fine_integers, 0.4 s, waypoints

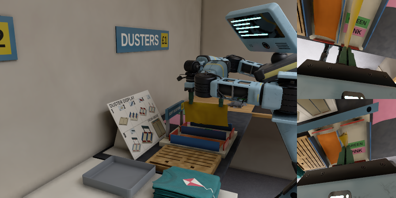R 549 -114 211, 0 0 -100, -1 -100 0, 2. L 377 -115 213, -1 0 -100, 0 -100 0, 2. Base. Camera 99 1296 551, 45 -87 -21, -89 -46 -1
54869,-11430,21096,-31399,216,40,210,37656,-11470,21250,31395,60,-87,222,0,0,0

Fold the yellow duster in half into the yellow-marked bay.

54866,-11434,21102,-31400,215,47,0,37624,-11466,21239,31392,61,-93,0,-14,2526,-2
